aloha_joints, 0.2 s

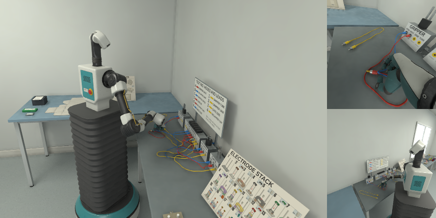R joints -24 38 119 53 -49 10, 332 -258 22, -6 42 -90, 99 15 0, 12, tips 17 28 106, 18 66 108, 6 43 74, -10 40 66, -21 39 60. Torso joints 418. Base. Camera -893 -1264 846, 74 56 -37, 61 -79 4
[-0.415, 0.660, 2.076, 0.923, -0.859, 0.174, 0.12, 0.017, 0.028, 0.106, 0.018, 0.066, 0.108, 0.006, 0.043, 0.074, -0.010, 0.040, 0.066, -0.021, 0.039, 0.060, 0.418, 0.000, 0.000, 0.000]

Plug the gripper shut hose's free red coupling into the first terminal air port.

[-0.396, 0.593, 2.024, 0.912, -0.868, 0.106, 0.13, 0.018, 0.028, 0.106, 0.018, 0.066, 0.107, 0.006, 0.043, 0.074, -0.010, 0.040, 0.066, -0.021, 0.039, 0.059, 0.419, 0.000, 0.000, 0.000]
